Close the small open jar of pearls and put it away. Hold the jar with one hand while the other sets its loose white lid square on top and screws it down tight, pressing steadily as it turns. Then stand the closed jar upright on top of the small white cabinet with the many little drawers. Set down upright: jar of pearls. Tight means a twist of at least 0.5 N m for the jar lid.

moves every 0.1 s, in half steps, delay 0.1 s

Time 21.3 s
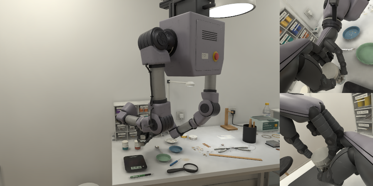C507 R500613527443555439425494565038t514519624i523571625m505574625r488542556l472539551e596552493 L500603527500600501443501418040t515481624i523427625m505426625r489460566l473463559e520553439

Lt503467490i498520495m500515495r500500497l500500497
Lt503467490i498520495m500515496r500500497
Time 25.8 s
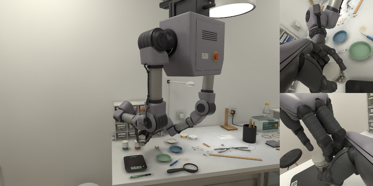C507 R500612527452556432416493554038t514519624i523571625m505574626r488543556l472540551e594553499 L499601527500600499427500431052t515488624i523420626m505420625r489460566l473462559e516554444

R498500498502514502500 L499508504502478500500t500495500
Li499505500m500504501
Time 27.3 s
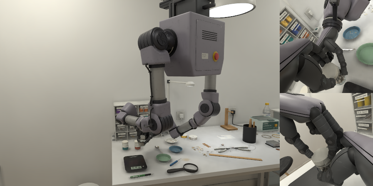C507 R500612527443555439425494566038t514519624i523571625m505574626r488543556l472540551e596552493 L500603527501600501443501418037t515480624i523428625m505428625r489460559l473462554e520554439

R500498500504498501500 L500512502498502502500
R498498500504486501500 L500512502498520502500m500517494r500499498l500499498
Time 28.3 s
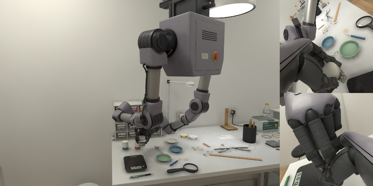C507 R500613527472556422405493530038t514519624i523571625m505574626r488543556l472540551e588553512 L500604528500600500406500467036t519480624i523428625m505430625r488458556l472460551e511552454

hold
R498494502502490502500 L500506500500518500500t496466489
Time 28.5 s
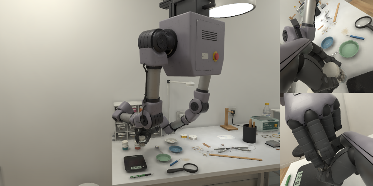C507 R500613527472556422405494529038t515519624i523571625m505573626r488543556l472540551e588553512 L500604528500600500405500468037t519480624i523428625m505430625r488457556l472460551e511552454

R498494502502482502500 L500508498500530500500
R497494503500486500500 L500508500500522500500
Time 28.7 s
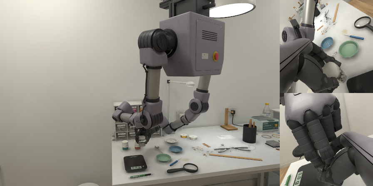C507 R500613526474556421404493527038t515519624i523571625m505573626r488543556l472540551e587553513 L500604528500600500404500472037t519480624i523428626m505430625r488457556l472460551e511552455

hold
R502498500500496500500 L501508496498506498500
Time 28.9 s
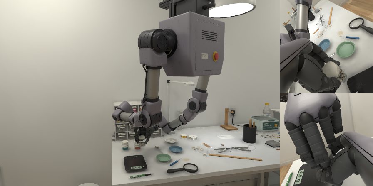C507 R500613527478556420403493522038t516519624i523570625m505573625r488543556l472540551e585552516 L500604528499600501402500479036t519480624i523428626m505430625r488457556l472460551e510552456

Lt495466489m500515495
hold
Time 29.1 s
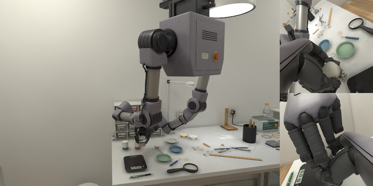C507 R500613526478556420403493522038t516519624i523570625m505573625r488543556l472540551e585552516 L500604528500600500402500480036t519480624i523428626m505430625r488457556l472460551e510552457

Rt500537488m500482494
R500496500500492500500 L501508496500512500500t494466489
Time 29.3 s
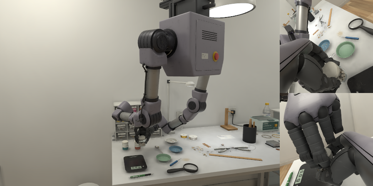C507 R500613527478556420403493522038t517518624i523570625m505572625r488543556l472540551e585552516 L500604528500600500402500480037t518480624i523428626m505430625r488457556l472460551e510552457

R500496502500488500500 L501508496500518500500
L500508498500516500500
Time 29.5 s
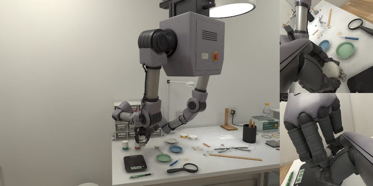C507 R500613527479556420402494521038t516518625i523570625m505572625r488543556l472540551e585552517 L500604528500600500402500482037t518480624i523428626m505430625r488457556l472460551e509552457

R502496502500494502500 L500508498
hold
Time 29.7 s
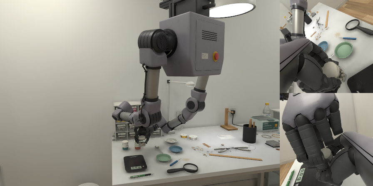C507 R500613527481556419402493518038t516518625i523570625m505572625r488543556l472540551e584552518 L500604528500600500401500486037t518480624i523428626m505429625r488457556l472460551e509552458

hold
R500494502502492500500 L498506498500510500500t493467489
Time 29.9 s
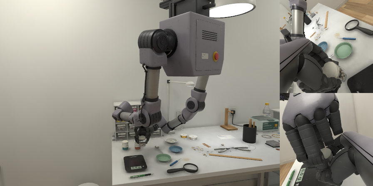C507 R500613527481555419402493518038t516518625i523570625m505572625r488543556l472540551e584552518 L500604528500600500401500487037t518480624i523427626m505429625r488457556l472460551e509551458

R500496502502490500500t499538488 L498506498500514500500
R500496502500492500500
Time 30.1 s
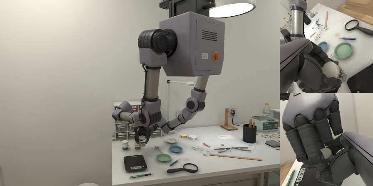C507 R500613527482556419402493517038t516518625i523570625m505572625r488543556l472540551e584552518 L500604528500600500401500488037t518480624i523427626m505429625r488457556l472460551e509551458

hold
hold
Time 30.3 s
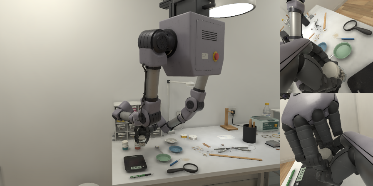C507 R500613527483556419401493516038t516518625i523570625m505572625r488543556l472540551e583551519 L500604528500600501400500490037t517480624i523427626m505429625r488457556l472460551e509551459

R502498500500502500500 L500506498498496500500
R502496500500508500500t498538487m500483495 L498502498500486500500t494474493i499515497m500512496
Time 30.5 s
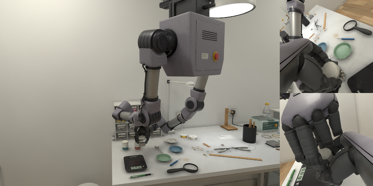C507 R500613527483556419401493516038t516518625i523570625m505572625r488543556l472540551e583551519 L500604528500600500400500490037t517480624i523427626m505429625r488457556l472460551e509551459

R502496498500510500500 L499500496500482500500t498491498i500505499m500504499
R502498498500508502500 L498498498500486500500t502500500i500500499m500501500
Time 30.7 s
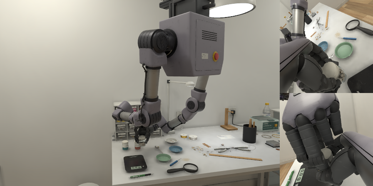C507 R500613527480556419402493520038t515518625i523570625m505572625r488543556l472540551e584552517 L500604528500600500401500484037t515480624i523427626m505429625r488457556l472460551e509552458

L500498500500494500500t502501500i500500499m500501500
Rt503537488m500480493 Lt501501500i500501500m500501499
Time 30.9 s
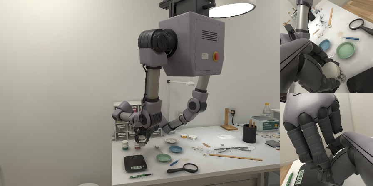C507 R500612527477555420403493524038t511519624i523570625m505574626r488543556l472540551e586552515 L500604528500600500403500477039t516480624i523426626m505427626r488457556l472460551e510552456

Lt500501500i500501500m500500499
Rt506536488 Lt500503500i500498500m500498499
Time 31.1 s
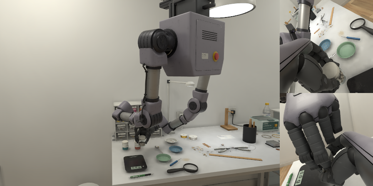C507 R500612527476555420403493524038t510519624i523570625m505574626r488543556l472540551e586552515 L500603528500600500403500477041t517482624i523425625m505427626r488457556l472460551e510552456

Lt499507500i501495500m500494500r500501503l500501502
Lt499508500i501491500m500490500r500501505l500501504
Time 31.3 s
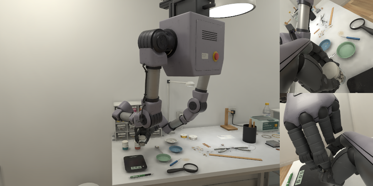C507 R500612527477555420403493523038t510519624i523570625m505574626r488543556l472540551e586552515 L500604528500600500403500477043t517482624i523424626m505426625r488457556l472460551e510552456

R500500500500500500500t507537488 Lt499505500i501494500m500491500r500501505l500501504
Lt499502500i500498500m500496500r500501505l500501505
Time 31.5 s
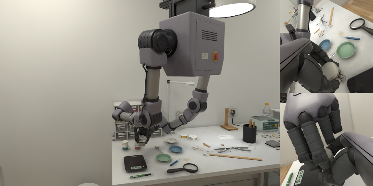C507 R500612527477556420403493523038t510519624i523570625m505574626r488543556l472540551e586552515 L500603528500600500403500477053t517488624i524419626m505420625r488458558l472461553e510552456

Lt499500500i500501500r500501505l500501504
L500498500r500501504l500501504
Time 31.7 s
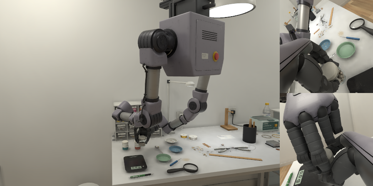C507 R500612527477556420403493523038t511519624i523570625m505574626r488543556l472540551e586552515 L500603527500600500403500477058t516489624i524416626m505417625r488459562l473461556e510552456

Rt508537488 L500480502
R500500500500502500500 L496460501502500502500m500501500
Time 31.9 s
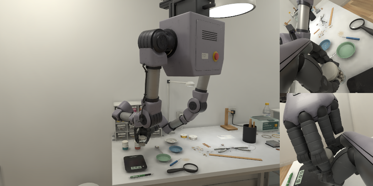C507 R500612527477555420403493523038t511519624i523570625m505574626r488543556l472540551e586552515 L500603527500600500403500477057t516489624i524417626m505417625r489459565l473462558e510552456

R504504499497514503500 L485448503515498507500m500501500
R511508498492530507500 L475444503532496513500r500500501
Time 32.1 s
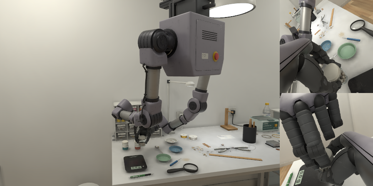C507 R500612527476555420403493524038t513519625i523570625m505573626r488543556l472540551e586552515 L499599528499600501403500477057t515489624i524417626m505417625r489460565l473462560e510552456

R522510505492546509500 L462446504546498514500
R529508518492558510500 L452448512552500513500
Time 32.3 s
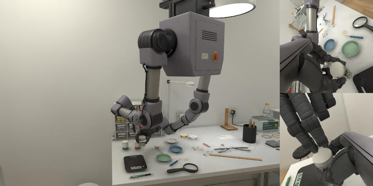C507 R500613527467553422406491534038t513519625i523570625m505573626r488543556l472540551e589553511 L497593529495599512403498476057t515489624i524417626m505418625r489460566l473462560e511553452

R536500540494566511500 L444454523554500514500
R543490556496568507500 L446466525553496511500
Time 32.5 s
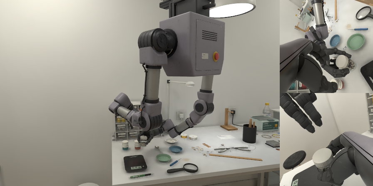C507 R503614529450549429415489552038t513519625i523570625m505573626r488543556l472540551e594553504 L492587531490595530403498475057t515489624i524417626m505418625r489460566l473462560e508553446

R553480570497568505500 L457474521543492509500
R559470578499568506500 L471480512529492508500
